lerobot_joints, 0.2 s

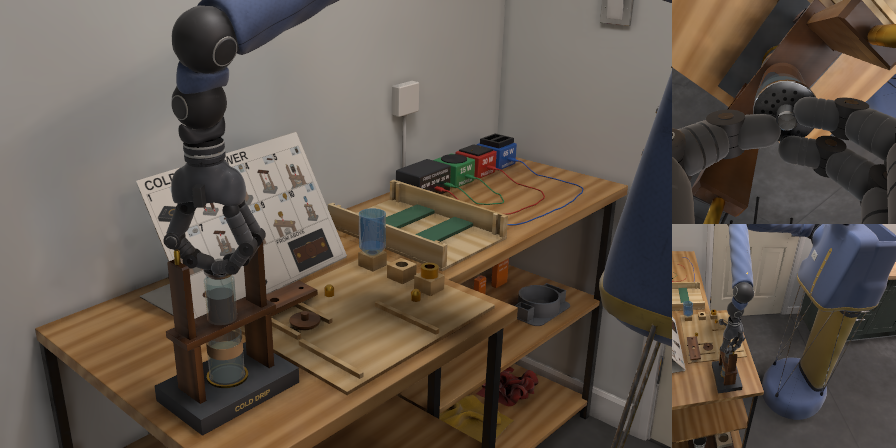R joints 103 -9 -113 80 -68 17 -32, 722 275 1012, -1 -1 -100, -85 -53 2, 3, tips 0 -14 158, 15 16 160, -15 7 159. Torso joints 807. Camera -163 981 1560, 62 -68 -39, -75 -66 -2
{"j1.pos": 102.5, "j2.pos": -8.9, "j3.pos": -113.1, "j4.pos": 80.3, "j5.pos": -67.8, "j6.pos": 16.7, "j7.pos": -32.0, "grip.pos": 2, "thumb_x.pos": 0.0, "thumb_y.pos": -14.1, "thumb_z.pos": 158.3, "index_x.pos": 15.2, "index_y.pos": 15.8, "index_z.pos": 160.5, "middle_x.pos": -15.2, "middle_y.pos": 7.1, "middle_z.pos": 158.9, "t1.pos": 807.4}

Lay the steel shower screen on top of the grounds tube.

{"j1.pos": 102.2, "j2.pos": -9.1, "j3.pos": -113.4, "j4.pos": 79.8, "j5.pos": -67.7, "j6.pos": 16.6, "j7.pos": -32.3, "grip.pos": 0, "thumb_x.pos": 0.0, "thumb_y.pos": -11.5, "thumb_z.pos": 156.9, "index_x.pos": 15.2, "index_y.pos": 12.6, "index_z.pos": 158.9, "middle_x.pos": -15.2, "middle_y.pos": 6.9, "middle_z.pos": 158.9, "t1.pos": 807.4}
